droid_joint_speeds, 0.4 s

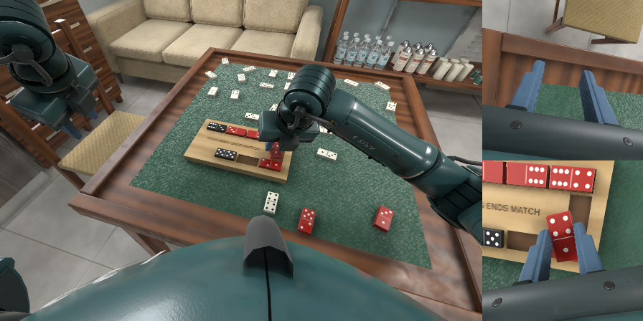R joints 58 23 -60 110 -132 100 62, 471 -45 67, 35 12 -93, 13 -99 -8, 26. L joints 112 71 -102 127 -103 99 132, 405 344 165, 27 31 -91, 95 -23 20, 41. Torso joints 255. Base. Head 5 50. Camera 106 7 443, 64 6 -77, 9 -100 0

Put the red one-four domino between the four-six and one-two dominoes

[0.12, 0.03, -0.20, -0.13, -0.07, -0.03, 0.65, 0.86, 0.00, 0.00, 0.00, 0.00, 0.00, 0.00, 0.00, 0.63, 0.002, 0.000, 0.000, 0.000, 0.00, 0.00]
